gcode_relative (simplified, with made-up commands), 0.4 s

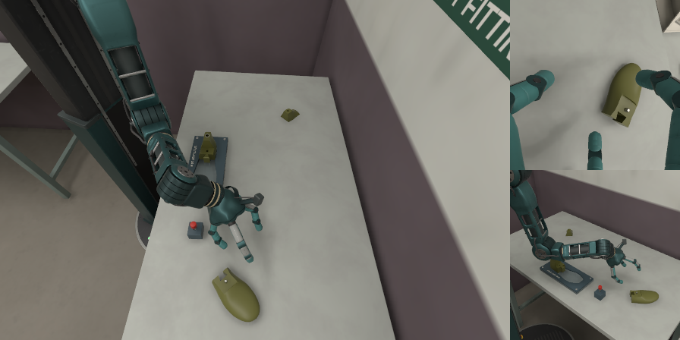R 494 -203 101, 56 -27 -79, -29 -95 11, 104, tips 0 -60 153, 52 30 153, -52 30 152. Base. Camera 578 -386 724, -20 53 -82, 91 41 4

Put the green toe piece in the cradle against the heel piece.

G91 G1 X35.3 Y-88.8 Z-5.0 A-8.0 B5.0 C12.4 S103.6
